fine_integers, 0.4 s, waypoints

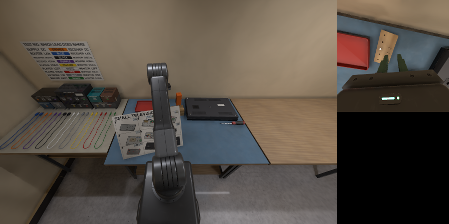R 783 39 107, 6 1 -100, 28 -96 1, 25. Base. Head 0 45. Camera -85 0 757, 71 0 -71, 0 -100 0
78289,3941,10719,-31073,-4460,-940,2502,0,0,0,10,7852

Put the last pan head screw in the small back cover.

77808,9045,7212,-31127,-4522,-33,2502,-1,-16,0,7,7852
